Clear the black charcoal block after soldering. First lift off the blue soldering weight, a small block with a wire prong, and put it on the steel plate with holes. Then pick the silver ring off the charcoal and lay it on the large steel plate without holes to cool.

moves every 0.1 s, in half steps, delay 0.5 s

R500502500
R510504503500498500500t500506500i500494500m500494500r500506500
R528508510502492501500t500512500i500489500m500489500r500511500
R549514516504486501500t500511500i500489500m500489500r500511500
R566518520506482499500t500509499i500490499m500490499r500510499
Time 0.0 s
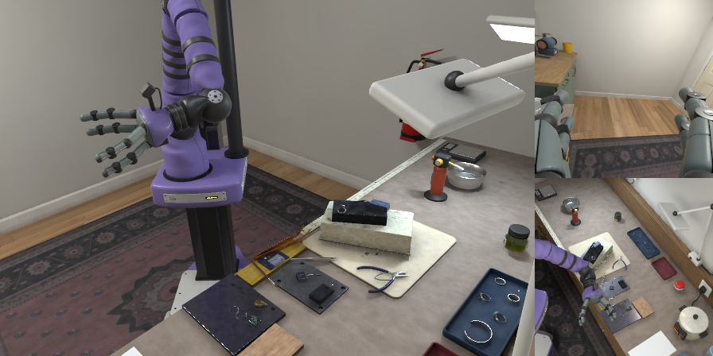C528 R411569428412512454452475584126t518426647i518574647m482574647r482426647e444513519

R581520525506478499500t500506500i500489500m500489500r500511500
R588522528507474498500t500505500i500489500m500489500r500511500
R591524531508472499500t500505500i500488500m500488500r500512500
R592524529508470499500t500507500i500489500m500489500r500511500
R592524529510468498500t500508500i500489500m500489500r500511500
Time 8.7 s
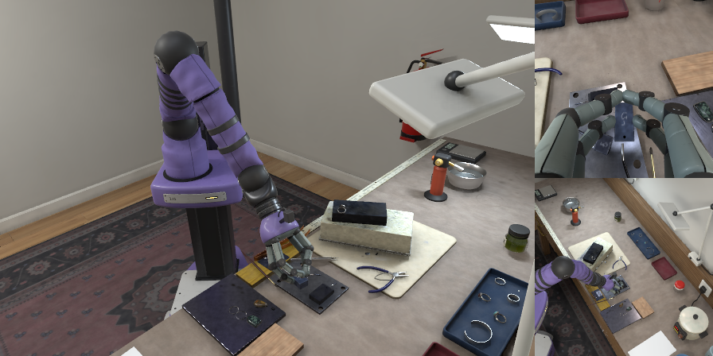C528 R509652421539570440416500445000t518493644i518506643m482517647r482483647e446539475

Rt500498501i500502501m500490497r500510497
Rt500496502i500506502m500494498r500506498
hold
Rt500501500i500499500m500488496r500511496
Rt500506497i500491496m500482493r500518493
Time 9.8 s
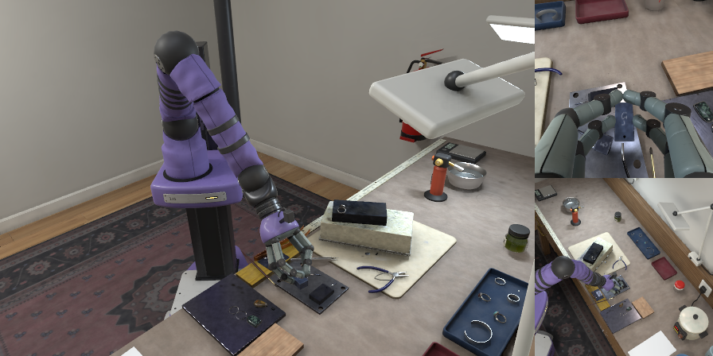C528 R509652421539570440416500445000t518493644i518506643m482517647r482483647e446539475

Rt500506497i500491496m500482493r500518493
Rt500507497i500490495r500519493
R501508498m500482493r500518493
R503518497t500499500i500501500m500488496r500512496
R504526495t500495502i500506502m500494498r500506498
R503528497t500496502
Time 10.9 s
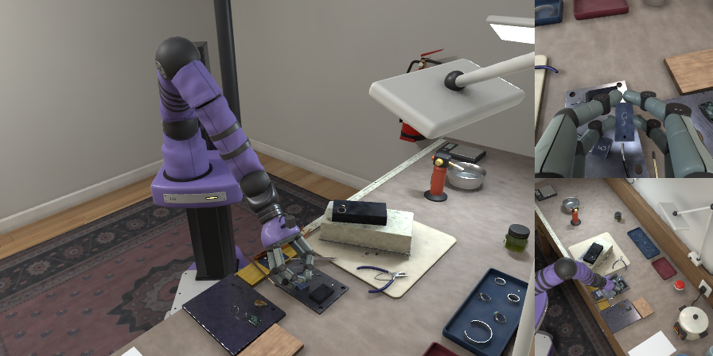C528 R510656420539570440416500445000t518491644i518507643m482518647r482483647e447541473

Rt500496501i500506502m500494498r500506498
Ri500506502
Rt500500501i500501500m500490496r500510496
Rt500505498i500493497m500484494r500517494
R500504500t500507497i500490496m500482493r500519493
hold
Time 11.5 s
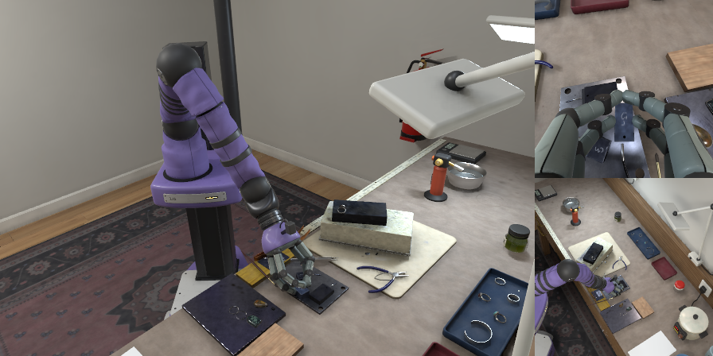C528 R510660420539570440416500445000t518493644i518505643m482517647r482482647e447545471

Rt500499500i500500501m500488496r500512496
Rt500496501i500506502m500494498r500506498
Rt500496501
Rt500500501i500501500m500489497r500511497
Rt500506498i500492497m500483494r500517494
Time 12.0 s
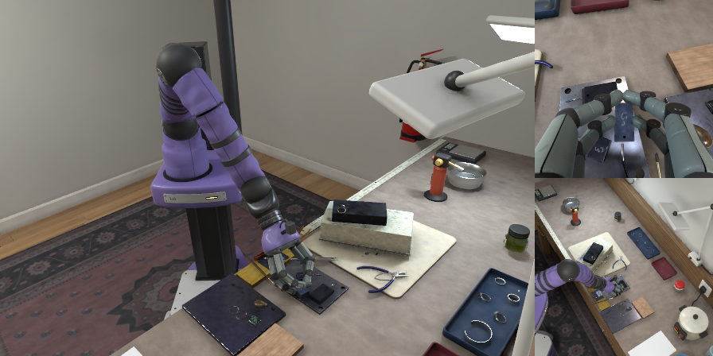C528 R510660420539570440416500445000t518493644i518506643m482517646r482483647e447545471

Rt500507497i500490496m500482493r500519493
hold
Rr500518493
Rt500497502i500504502m500492498r500508498
Rt500495502i500506502m500494498r500506498
Rt500495501i500507502m500495498r500505498
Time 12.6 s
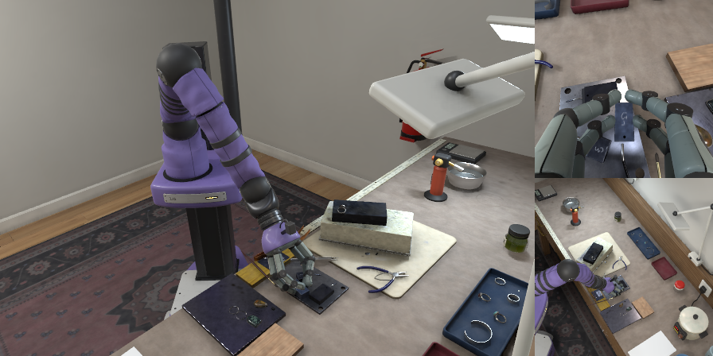C528 R510660420539570440416500445000t518492644i518508644m482517647r482482647e447545471

Rt500492501i500509502m500500499r500501499
Rt500490502i500511502m500504500r500496500
Rt500490501i500511501m500505500r500495500
Ri500507501
Rt500497500
hold
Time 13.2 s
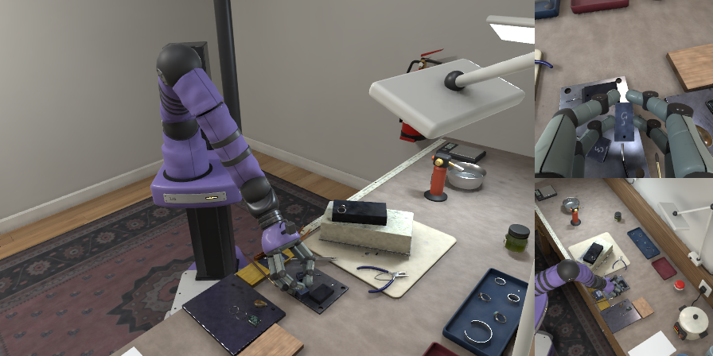C528 R510660420539570440416500445007t518488645i518511645m482518647r482482647e447545471

Ri500501500
R502492501
R502476501
R499456502
R499440502500498500500
R503424505500494500500
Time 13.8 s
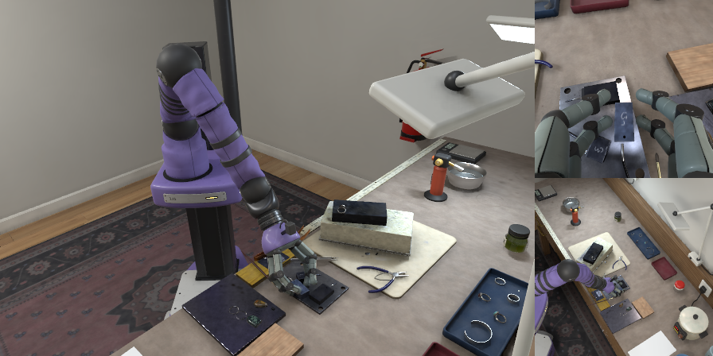C528 R510660420539570440416500445029t518477646i518522647m482523647r482477647e447545471

R510412513500488500500e465438559
R518410528500484500500e461440561
R526418541498482499500e469446563
R538432557498480499500e483454561
R545450568500478500500
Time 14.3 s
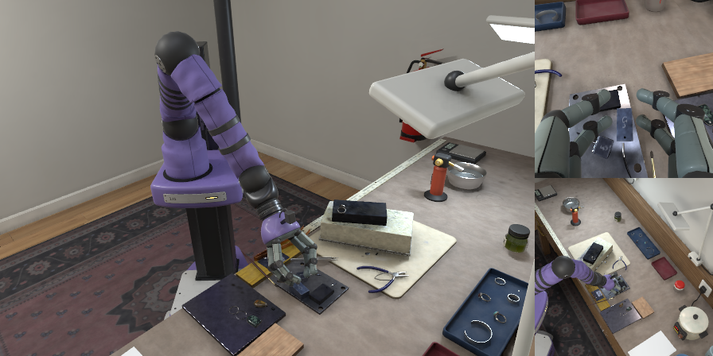C528 R510651420540569440417500445030t518477647i518523647m482523647r482477647e446537477

R552466576500478500500
R554480580501478498500
R555488581501478498500
R555494581498480499500
R555500581498480499500
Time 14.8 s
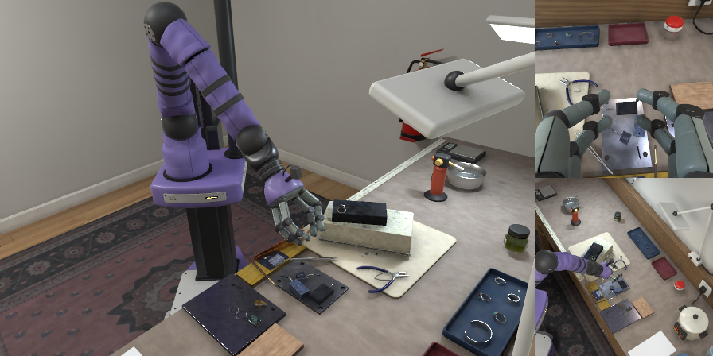C528 R517627430549569446426500433030t518477647i518523647m482523647r482477647e439523492

R549504576500482500500
R544508567500486500500
R538510557500490500500
R527518540500494500500
R514526521
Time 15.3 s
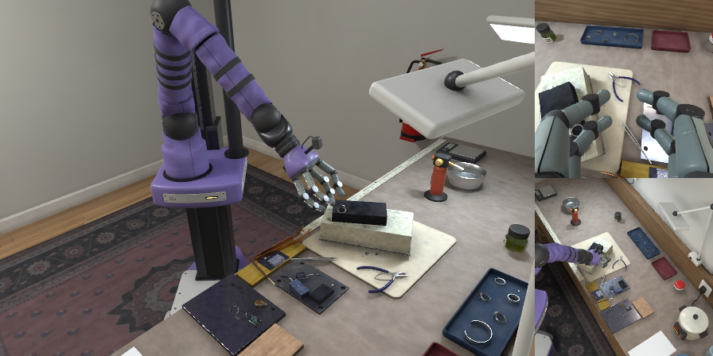C528 R532621452559568457441500419030t518477647i518523647m482523647r482477647e442519500

R505524509
hold
R500504500
hold
hold
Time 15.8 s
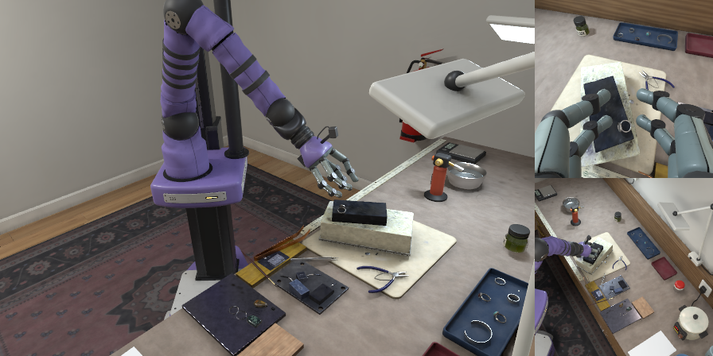C528 R543623469564568464451499413030t518477647i518523647m482523647r482477647e449520502

hold
R499516502t500503500i500497500m500497500r500504500
R497530500t500505500i500495500m500495500r500505500
R498538499t500505500r500505500
R498538499t500505500i500495500m500495500r500505500
